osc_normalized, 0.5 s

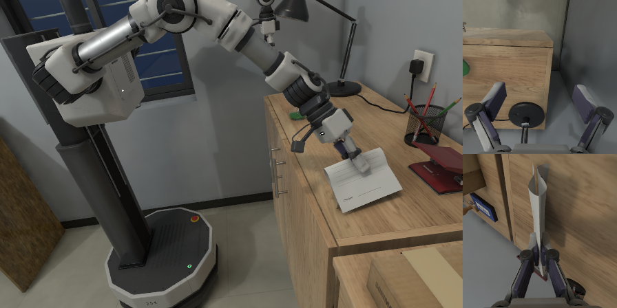R 759 -463 931, 47 -45 -76, -21 78 -59, 2. L 680 248 1056, 0 0 -100, 0 100 0, 96. Camera 508 -944 1302, -5 86 -51, 99 -4 -16

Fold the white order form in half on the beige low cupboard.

[0.016, 0.093, -0.168, -0.427, -0.137, 0.128, 0.98, 0.001, 0.003, -0.001, 0.000, 0.000, 0.000, -1.00]
